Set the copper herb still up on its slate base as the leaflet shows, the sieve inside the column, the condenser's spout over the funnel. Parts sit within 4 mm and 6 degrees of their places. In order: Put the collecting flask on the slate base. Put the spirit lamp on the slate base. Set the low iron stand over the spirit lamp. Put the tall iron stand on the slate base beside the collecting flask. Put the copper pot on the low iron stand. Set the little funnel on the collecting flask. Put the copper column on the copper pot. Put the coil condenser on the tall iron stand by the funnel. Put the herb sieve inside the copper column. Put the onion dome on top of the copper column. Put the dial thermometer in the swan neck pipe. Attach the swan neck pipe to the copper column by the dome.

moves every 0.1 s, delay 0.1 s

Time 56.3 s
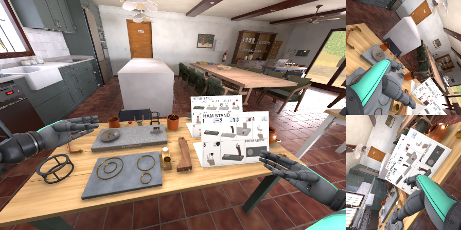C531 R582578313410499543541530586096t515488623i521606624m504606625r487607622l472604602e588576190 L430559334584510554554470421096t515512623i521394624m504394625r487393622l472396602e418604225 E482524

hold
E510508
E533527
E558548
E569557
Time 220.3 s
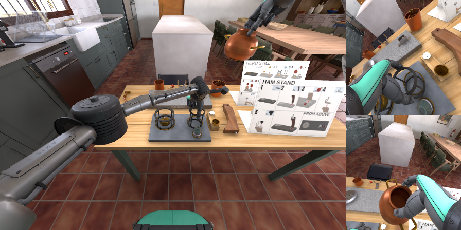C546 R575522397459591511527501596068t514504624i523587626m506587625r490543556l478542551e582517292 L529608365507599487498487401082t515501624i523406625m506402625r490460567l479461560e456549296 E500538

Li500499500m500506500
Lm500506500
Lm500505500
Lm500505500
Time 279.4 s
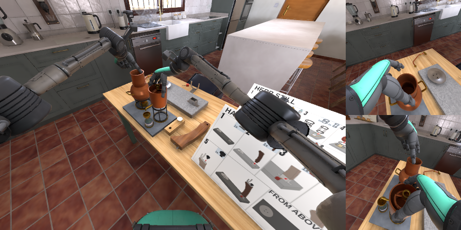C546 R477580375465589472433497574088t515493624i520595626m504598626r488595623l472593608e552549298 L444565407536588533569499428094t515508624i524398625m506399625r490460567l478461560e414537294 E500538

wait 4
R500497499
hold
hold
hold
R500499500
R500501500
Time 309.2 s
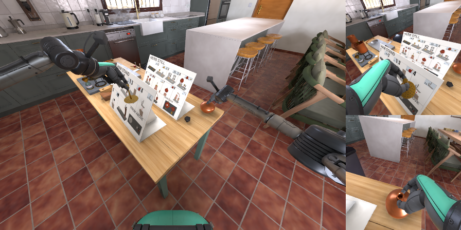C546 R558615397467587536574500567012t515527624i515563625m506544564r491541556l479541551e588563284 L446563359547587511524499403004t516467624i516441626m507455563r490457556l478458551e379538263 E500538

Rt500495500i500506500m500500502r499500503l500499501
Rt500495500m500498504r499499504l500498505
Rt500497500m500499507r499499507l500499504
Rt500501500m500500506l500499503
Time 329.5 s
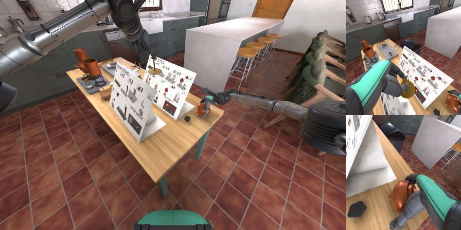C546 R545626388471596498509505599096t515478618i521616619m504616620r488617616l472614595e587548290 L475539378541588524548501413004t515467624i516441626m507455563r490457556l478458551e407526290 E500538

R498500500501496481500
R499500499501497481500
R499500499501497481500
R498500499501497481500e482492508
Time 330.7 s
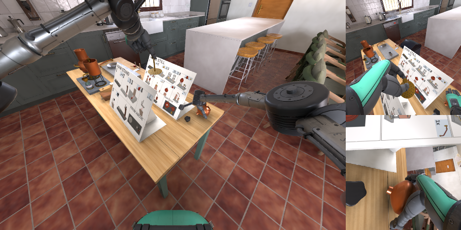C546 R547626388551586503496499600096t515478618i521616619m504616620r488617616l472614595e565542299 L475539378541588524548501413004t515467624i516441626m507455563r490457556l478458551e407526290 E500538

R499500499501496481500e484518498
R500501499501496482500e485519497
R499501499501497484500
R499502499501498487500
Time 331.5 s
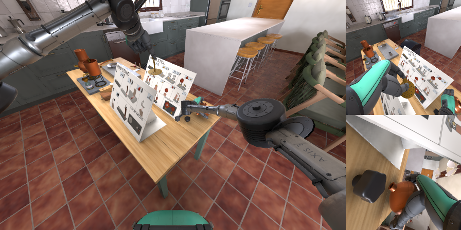C546 R548626388580559509488500599096t515478618i521616619m504616620r488617616l472614595e552553297 L475539378542588524548501413004t515467624i516441626m507455563r490457556l478458551e407526290 E500538

hold
hold
R500499500
R500498500
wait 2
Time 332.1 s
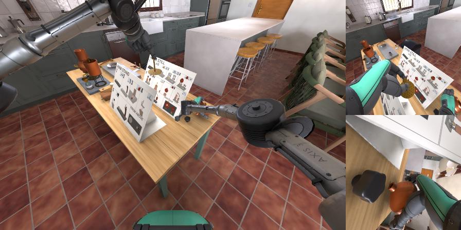C546 R548626388580559509488500599096t515478618i521616619m504616620r488617616l472614595e552553297 L475539378542588524548501413004t515467624i516441626m507455563r490457556l478458551e407526290 E500538

R500500500
R500501501
R499502502
hold
hold
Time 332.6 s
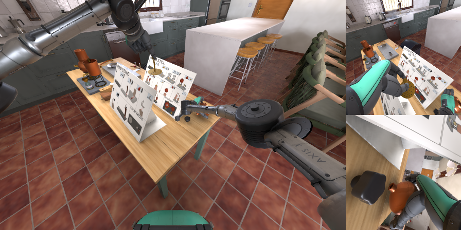C546 R548627388580559509488500599096t515478618i521616619m504616620r488617616l472614595e551554297 L475539378542588524548501413004t515467624i516441626m507455563r490457556l478458551e407526290 E500538

hold
Rt500505503i500493504m500494504r500494503l500495504
Rm500494504
Ri500493504m500494503r500495503
Rt500506503i500494503m500493502r500496503l500494504
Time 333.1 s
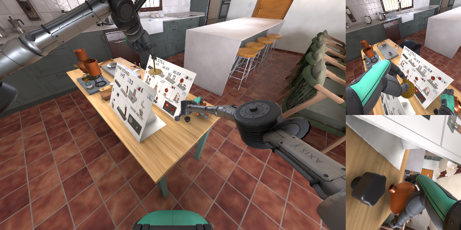C546 R547627389580559509488500599096t515481620i521611621m504612623r488613618l472610598e551554297 L475539378542588524548501413004t515467624i516441626m507455563r490457556l478458551e407526290 E500538

Ri500494503m500494502r500496502l500493505
Rt500505502i500499500r500495502
Rt500502501m500496501r500494501
Rm500495500l500496502
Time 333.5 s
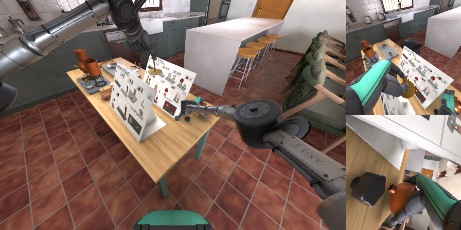C546 R547627389580559509488500599096t515484622i521607624m504605625r488608621l472602604e551554297 L475539378542588524548501413004t515467624i516441626m507455563r490457556l478458551e407526290 E500538

Rr500495500l500495502
Rm500496500r500495500l500495502
Rm500495500r500495500l500495502
Rm500495500r500495500l500494502
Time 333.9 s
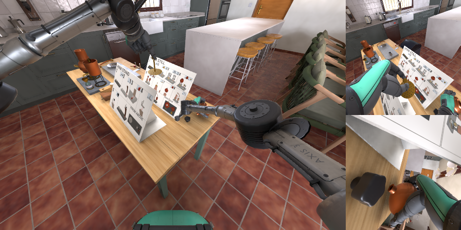C546 R547627389580559509488500599096t515483621i521607624m504600625r488601621l473593608e551554297 L475539378542588524548501413004t515467624i516441626m507455563r490457556l478458551e407526290 E500538

Rm500495500r500495500l500494501
Rt500510503i500496501m500499500r500499500l499506498
Rt500523506i500490503m500496500l499512496
Rt501535506i499484504m500493500
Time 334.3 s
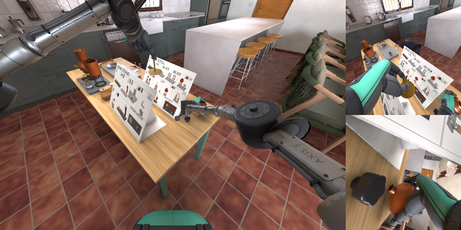C546 R547627389580559509488500599096t515483621i521606624m504596625r488595621l473585610e551554297 L475539378542588524548501413004t515467624i516441626m507455563r490457556l478458551e407526290 E500538

Rt501537505i499483504m500491500
Ri499483504m500490500
Rt501532504m502488499
hold
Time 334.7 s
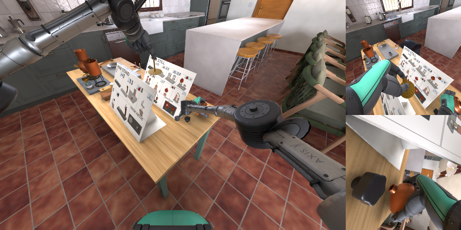C546 R547627389580559509488500599094t515491623i523603625m502597626r488597622l472597606e551554297 L475539378542588524548501413004t515467624i516441626m507455563r490457556l478458551e407526290 E500538

hold
R501498500500500503500
R501495500500500507500
R501491500499499511500t501530504i496485503m503488500
R500490499498500514500
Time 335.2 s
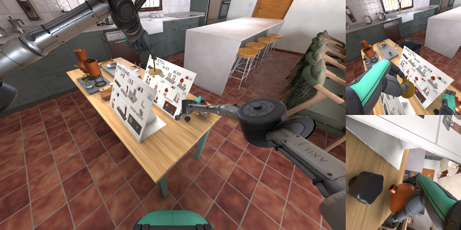C546 R548626388577563509488500599094t515491624i523603625m503597625r488597622l472597606e554552298 L475539378542588524548501413004t515467624i516441626m507455563r490457556l478458551e408526290 E500538

R501488498498500516500
R501488498498500518500
R501490499498500519500
R501494498498501519500
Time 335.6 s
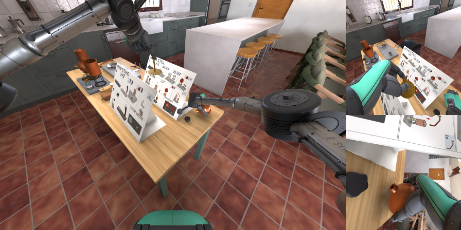C546 R547622388561579508488500599095t516490623i522603625m503597626r488597622l472597606e566546298 L475539378542588524548501413004t515467624i516441626m507455563r490457556l478458551e407526290 E500538

R501495498498501518500
R501495499498501518500
R501496499498500519500t499530504i496485503
R502496498498501519500
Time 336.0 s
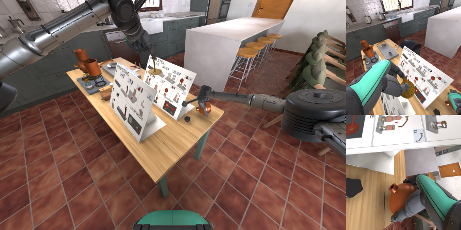C546 R546621387538592505489500599095t516490623i522603625m503597626r488597622l472597606e576545295 L475539378542588524548501413004t515467624i516441626m507455563r490457556l478458551e407526290 E500538

R502496498498501518500
R501497498498501518500
R501497498498501519500
R501497498498501519500 Lt503487496
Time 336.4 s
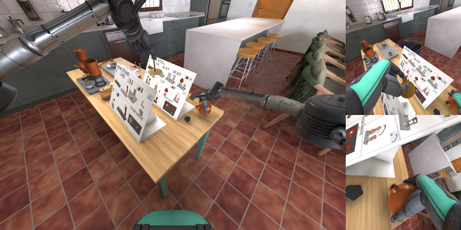C546 R546620387512599501490500599095t515490623i522603625m503597626r488597622l472597606e585546292 L475539378542588524548501413004t515467624i516441626m507455563r490457556l478458551e407526290 E500538

R502497498499502518500
R502497498499502518500
R501497498499502519500t498530504m504487499
R501497499499502519500
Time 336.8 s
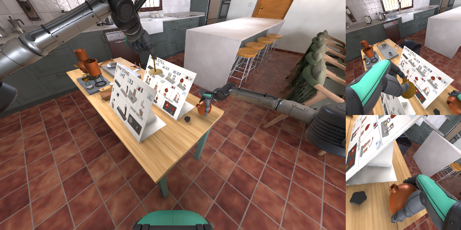C546 R546619386485599499492499600095t515490623i522603625m503597626r488597622l472597606e590549288 L475539378542588524548501413004t516467624i516441626m507455563r490457556l478458551e407526290 E500538

R501498498499502519500
R501498498499502518500e507510492
R502498498499503518500
R501498498499503519500t501530504i496485503
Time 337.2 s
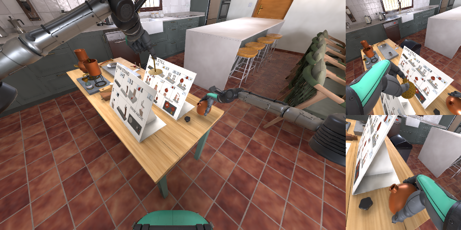C546 R545618385458591499495499600095t513489623i522602625m504597626r488597622l472597606e594553284 L475539378542588524548501413004t517467624i516441626m507455563r490457556l478458551e407526290 E500538

R500498497500503519500
R501498498500503519500
R501499498500504519500 Lt500487496
R500499497500504518500
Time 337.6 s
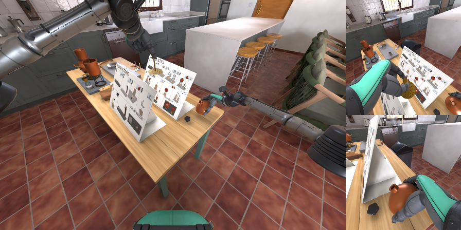C546 R544616385435576500500499600095t513490623i522602625m504597626r488597622l472597606e595560281 L475539378542588524548501413004t517467624i516441626m507455563r490457556l478458551e407526290 E500538

R500499497501504518500
R500499498501504519500t502529504i495485503
R499500497501504519500
R499499497502504518500
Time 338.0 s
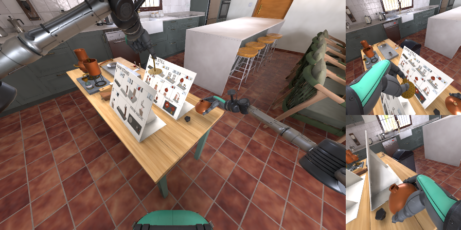C546 R544616384417556505506499600095t514490623i522602625m504597626r488597622l472597606e593569277 L475539378542588524548501413004t516467624i516441626m507455563r490457556l478458551e407526290 E500538

R499499497502504517500
R499499498501504515500
R499499498501503512500
R499499499501502510500
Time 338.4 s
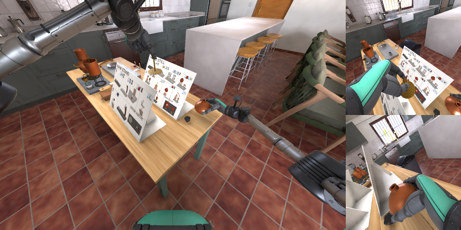C546 R543615383407534512512499599094t515490623i521602625m503597626r488597622l472597606e589576273 L475539378542588524548501413004t516467624i516441626m507455563r490457556l478458551e407526290 E500538

R500500499501502506500
hold
hold
hold
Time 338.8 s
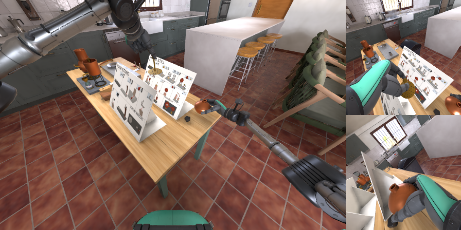C546 R543614383404525514515499599094t515490623i521602626m503597626r488597622l472597606e587579272 L475539378542588524548501413004t516467624i516441626m507455563r490457556l478458551e407526290 E500538

R501482500500500499500
R501464500
R501453500500500498500
R500450499
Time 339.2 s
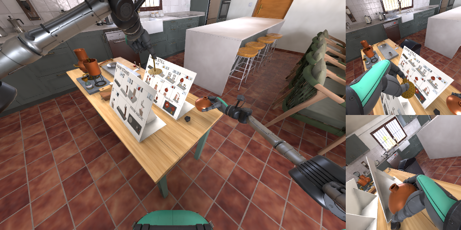C546 R543607383404525515515499599094t515490623i521602626m503597626r488597622l472597606e592577271 L475539378542588524548501413004t516467624i516441626m507455563r490457556l478458551e407526290 E500538

R500447500500500499500
R500448500500501498500
R501448500e521468501
R501448500500500499500t500528504i496487503m504487500
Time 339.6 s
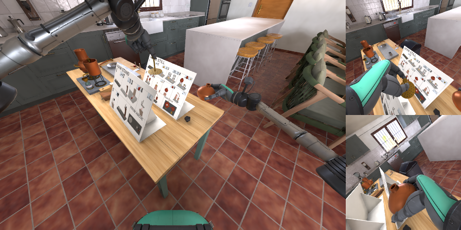C546 R543586383405528515516499599094t515490623i521602626m503597626r488597622l472597606e602567270 L475539378542588524548501413004t516467624i516441626m507455563r490457556l478458551e407526290 E500538

R501447500500500498500
R500448500
R501448500500500498500
R501448500m504485499
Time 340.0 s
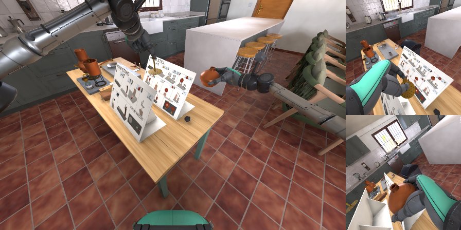C546 R544564384406530516516499599094t514491624i521602625m504598626r488597622l472597606e608554271 L475539378542588524548501413004t516467624i516441626m507455563r490457556l478458551e407526290 E500538

R500449500500501499500
R500452500500501498500e503475504
R500461500e501479504
R501470500
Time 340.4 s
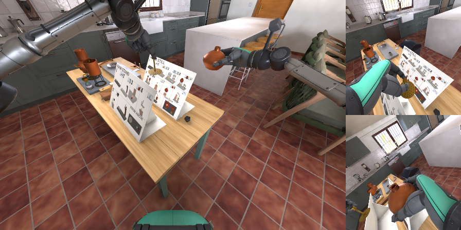C546 R544543384407532517517499599094t514491624i521602625m504598626r488597622l472597606e610544272 L475539378542588524548501413004t516467624i516441626m507455563r490457556l478458551e407526290 E500538

R500484500
R500494500
hold
hold
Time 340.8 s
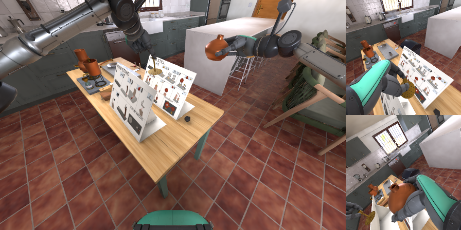C546 R544536384407533517517498599094t514491624i521602625m504598626r488597622l472597606e610540273 L475539378542588524548501413004t516467624i516441626m507455563r490457556l478458551e407526290 E500538

hold
Rt499526504
hold
R499499498
hold
R500499499
hold
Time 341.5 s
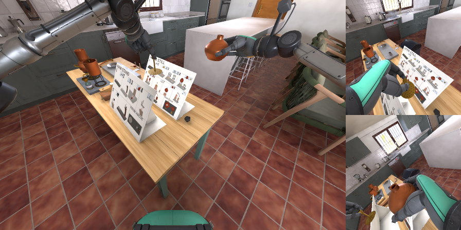C546 R544536384407533517517498599095t514490623i521602625m504598626r488597622l472597606e610540273 L475539378542588524548501413004t516467624i516441626m507455563r490457556l478458551e407526290 E500538

hold
B500503500
B500511500
B500523500
B499535500
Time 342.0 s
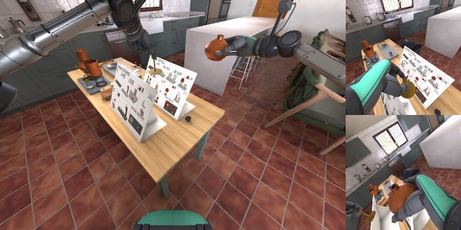C546 R544536384407532517517498599095t514490623i521602625m504598626r488597622l472597606e609540273 L475539378541588524548501412004t516467624i516441626m507455563r490457556l478458551e407526290 E500538

B499545500
R495498499500500499500 B499552500
B499557500
Rt501526504m503485500 B499559500
